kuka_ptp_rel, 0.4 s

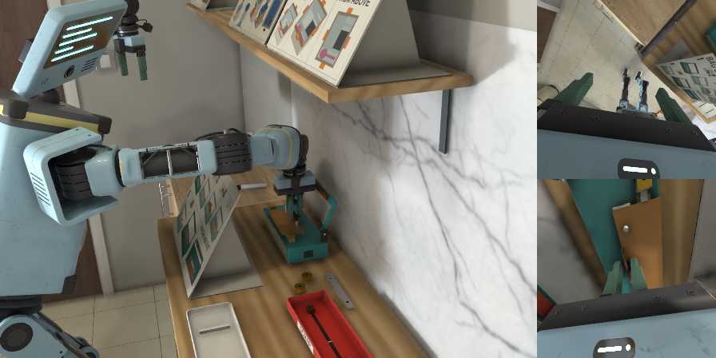R joints 118 39 -113 64 -77 75 -40, 615 -349 83, 0 1 -100, -89 46 1, 15. L joints 148 34 -85 87 -61 115 -120, 451 192 455, 0 0 -100, 0 -100 0, 110. Torso joints 438. Base. Camera -401 -1426 799, 60 70 -38, 74 -67 -5

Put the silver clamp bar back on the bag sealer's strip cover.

R: PTP_REL {A1 0.96, A2 0.26, A3 0.24, A4 0.47, A5 0.12, A6 1.00, A7 0.18}
R: GRIP(15.6)
